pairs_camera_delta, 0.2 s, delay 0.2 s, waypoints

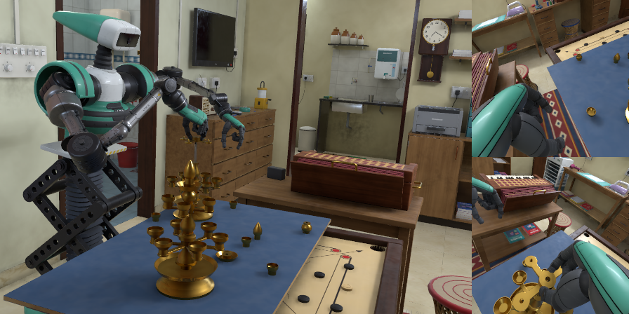R -140 -71 1645, -7 84 54, 99 2 10, 12, tips 15 29 124, 15 67 125, 7 45 63, -11 43 56, -22 42 51. L -18 -47 1913, -18 97 -15, -93 -12 35, 28, tips 15 -17 124, 15 -77 125, 6 -43 74, -10 -40 66, -21 -39 59. Base. Camera 581, 6 -98 -20

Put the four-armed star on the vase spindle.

R: position x=+0 y=+3 z=+1 grip=-12 thumb thumb_x=+3 thumb_y=+18 thumb_z=-6 index index_x=+3 index_y=-18 index_z=-6 ring ring_x=+1 ring_y=-1 ring_z=+0 little little_x=+1 little_y=-1 little_z=+1 | L: position x=-1 y=+0 z=-1 rotation rx=-0.2 ry=+0.0 rz=-0.3 grip=+1 thumb thumb_x=+0 thumb_y=+0 thumb_z=+0 index index_x=+0 index_y=+0 index_z=+0 middle middle_x=+0 middle_y=+0 middle_z=+0 ring ring_x=+0 ring_y=+0 ring_z=+0 little little_x=+0 little_y=+0 little_z=+0 | base forward=+0 left=+1 turn_left=-0.1
